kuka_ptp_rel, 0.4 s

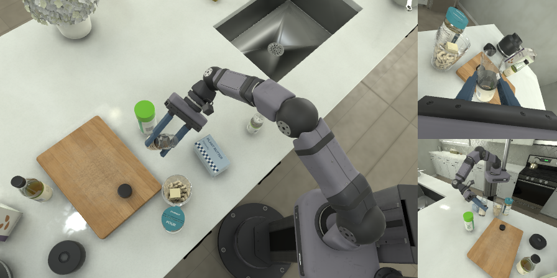R joints 49 61 68 65 79 14, 574 -220 156, 60 67 -44, 77 -33 55, 48. Torso joints 928. Camera 499 86 1024, -9 -37 -93, -99 -2 11

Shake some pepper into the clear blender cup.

PTP_REL {A1 -9.44, A2 -4.59, A3 5.30, A4 1.98, A5 -0.81, A6 -17.06}
GRIP(38.4)
